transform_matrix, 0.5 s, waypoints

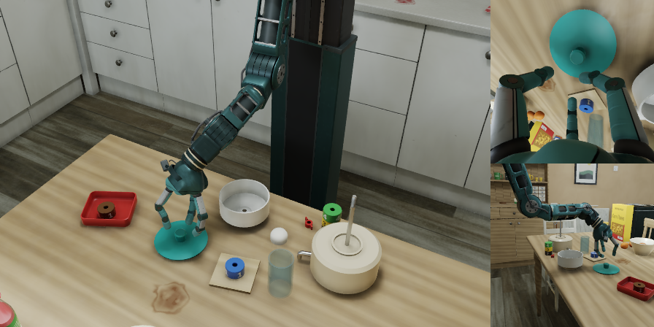R 556 24 83, 29 8 -95, -70 70 -15, 54, tips 0 -42 153, 19 11 152, -37 21 152. Camera 1231 670 1009, -64 -44 -63, -56 83 -1
matrix: -0.657 -0.697 0.288 0.556 -0.708 0.702 0.083 0.024 -0.260 -0.150 -0.954 0.083; gripper: 0.054; thumb: 0.000 -0.042 0.153; index: 0.019 0.011 0.152; middle: -0.037 0.021 0.152

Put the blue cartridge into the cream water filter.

matrix: -0.392 -0.881 0.266 0.549 -0.876 0.446 0.183 0.163 -0.279 -0.161 -0.947 0.065; index: 0.018 0.011 0.152; middle: -0.036 0.021 0.152
